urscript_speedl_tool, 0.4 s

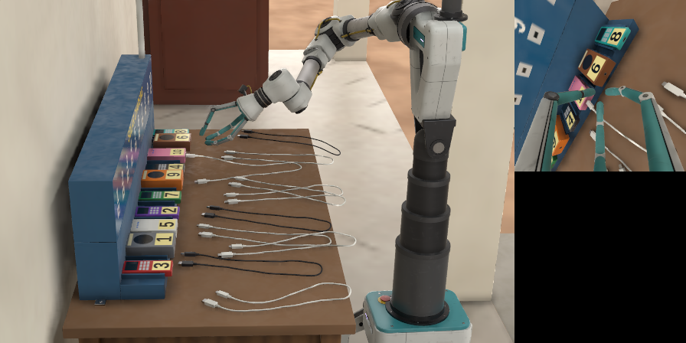R -153 964 2445, -80 60 2, 60 80 0, 23, tips 0 -18 200, 16 9 199, -16 9 199. Base. Camera 1052, 0 40 91, 100 0 0

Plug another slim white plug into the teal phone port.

speedl(in_tool([0.170, 0.088, -0.042, 0.00, 0.15, 0.12]), a=5)
rq_move(220)
set_thumb([0.000, 0.000, 0.000])
set_index([0.000, 0.000, 0.000])
set_middle([0.000, 0.000, 0.000])
set_base([0.000, 0.000, 0.000])
